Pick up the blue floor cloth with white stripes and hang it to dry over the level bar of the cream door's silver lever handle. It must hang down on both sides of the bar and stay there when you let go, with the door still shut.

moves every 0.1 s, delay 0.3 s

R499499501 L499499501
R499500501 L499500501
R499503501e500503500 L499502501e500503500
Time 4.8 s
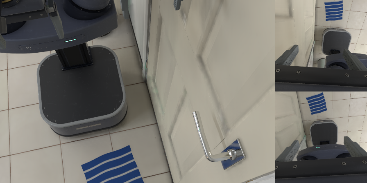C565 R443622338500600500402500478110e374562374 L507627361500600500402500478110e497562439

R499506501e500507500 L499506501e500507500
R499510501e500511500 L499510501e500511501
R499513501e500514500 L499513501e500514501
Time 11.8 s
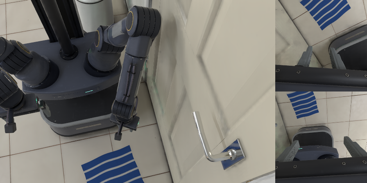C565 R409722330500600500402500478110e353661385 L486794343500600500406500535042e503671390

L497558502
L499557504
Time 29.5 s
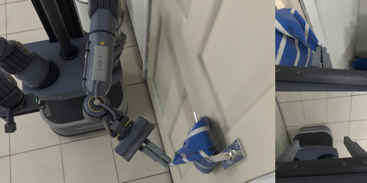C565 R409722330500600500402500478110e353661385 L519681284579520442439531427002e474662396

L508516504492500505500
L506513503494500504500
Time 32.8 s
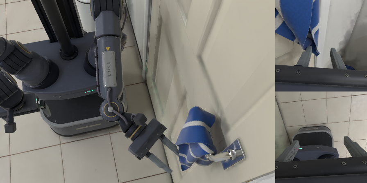C565 R409722330500600500402500478110e353661385 L526697287576517437437500423045e476661397

L476516522
L474516526
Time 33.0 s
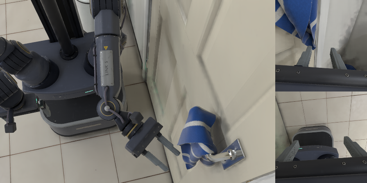C565 R409722330500600500402500478110e353661385 L523699289576517437437500423045e475661399

L471517531
L474515529
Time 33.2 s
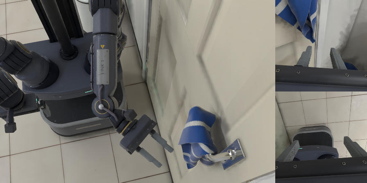C565 R409722330500600500402500478110e353661385 L518703292576517437436500423045e475660401

L479511523
L487507514
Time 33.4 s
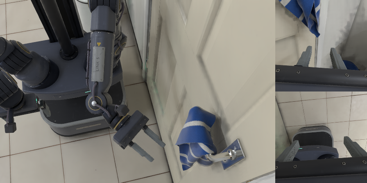C565 R409722330500600500402500478110e353661385 L513706297576516437436500423045e474659403

hold
L499500502
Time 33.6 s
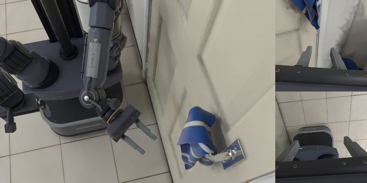C565 R409722330500600500402500478110e353661385 L507709303576516437436500423045e474659406

L500499501
hold
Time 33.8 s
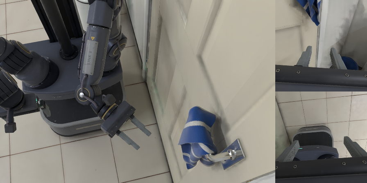C565 R409722330500600500402500478110e353661385 L504711307576516437436500423045e474658408

hold
hold
